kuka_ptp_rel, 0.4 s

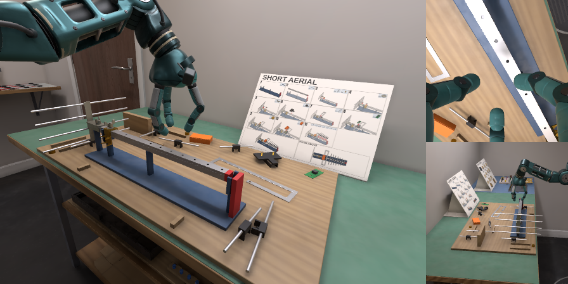R joints -2 23 89 -33 -89 -124, 545 -36 165, 3 3 -100, -52 85 1, 46, tips 0 -31 152, 27 16 153, -27 16 153. Torso joints 797. Base. Camera 210 -362 315, 78 50 -38, 56 -83 5

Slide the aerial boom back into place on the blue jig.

PTP_REL {A1 5.43, A2 -2.17, A3 -3.37, A4 0.79, A5 6.88, A6 -1.04}
GRIP(46.0)
